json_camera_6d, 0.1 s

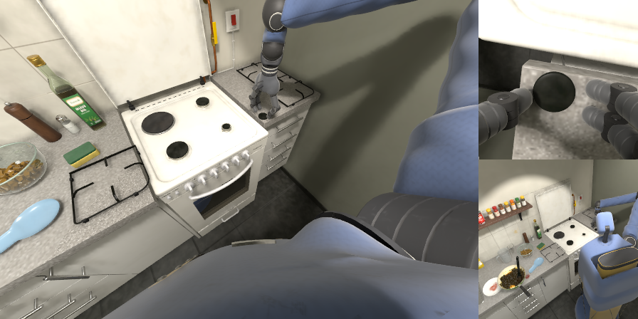R 114 -229 753, 0 57 82, -67 -61 43, 52, tips 0 -38 177, 15 37 178, -15 36 178. Base. Camera 514, 0 -58 -82
{"arm": {"position": [0.114, -0.229, 0.753], "rotation": [-0.745, 0.547, -0.382, -0.667, -0.610, 0.427], "gripper": 0.052, "thumb": [0.000, -0.038, 0.177], "index": [0.015, 0.037, 0.178], "middle": [-0.015, 0.036, 0.178]}, "base": [0.000, 0.000, 0.000]}

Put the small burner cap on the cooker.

{"arm": {"position": [0.114, -0.226, 0.758], "rotation": [-0.746, 0.545, -0.381, -0.665, -0.612, 0.428], "gripper": 0.052, "thumb": [0.000, -0.038, 0.177], "index": [0.015, 0.037, 0.178], "middle": [-0.015, 0.036, 0.179]}, "base": [0.000, 0.000, 0.000]}
